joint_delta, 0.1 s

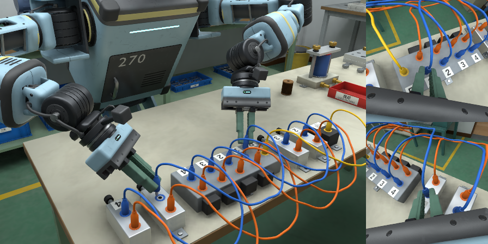R joints 127 66 -106 108 89 -31 -1, 596 -265 876, 55 49 -68, 67 -74 0, 11. L joints 131 24 -107 105 61 -49 59, 582 -2 879, 51 -38 -77, -60 -80 1, 12. Torso joints 340. Base. Camera 1040 -511 1274, -72 51 -47, 58 82 1

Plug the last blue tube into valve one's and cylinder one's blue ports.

R495494499494496505502489 L494496499492497503499488 B500500500
